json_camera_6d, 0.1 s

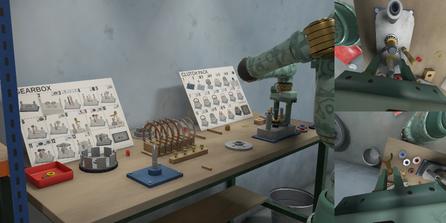R 733 -131 1786, 1 98 21, -34 20 -92, 17. L 506 25 1640, -1 98 22, -52 -20 83, 52. Base. Camera 466, 0 -98 -22
{"right": {"position": [0.733, -0.131, 1.786], "rotation": [0.939, 0.066, -0.337, -0.343, 0.201, -0.917], "gripper": 0.017}, "left": {"position": [0.506, 0.025, 1.640], "rotation": [-0.854, 0.103, -0.509, -0.519, -0.196, 0.832], "gripper": 0.052}, "base": [0.000, 0.000, 0.000]}

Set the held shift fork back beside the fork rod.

{"right": {"position": [0.733, -0.132, 1.786], "rotation": [0.939, 0.065, -0.337, -0.343, 0.201, -0.917], "gripper": 0.000}, "left": {"position": [0.506, 0.028, 1.640], "rotation": [-0.854, 0.104, -0.509, -0.520, -0.197, 0.831], "gripper": 0.042}, "base": [0.000, 0.000, 0.000]}
